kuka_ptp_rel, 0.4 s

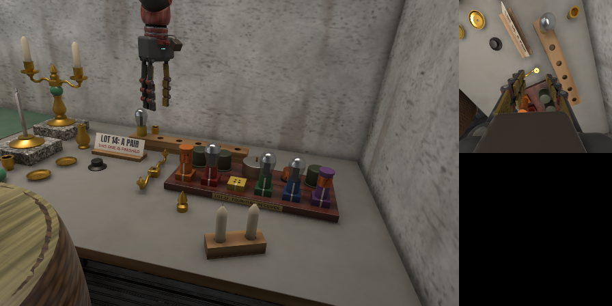R joints -2 32 25 69 0 54 -63, 721 21 193, -1 -1 -100, 91 -42 0, 50. Torso joints 274. Camera -91 -339 423, 90 15 -40, 19 -98 8

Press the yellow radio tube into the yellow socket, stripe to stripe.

PTP_REL {A1 -5.00, A2 11.64, A3 -5.29, A4 -12.44, A5 -0.27, A6 6.26, A7 -26.15}
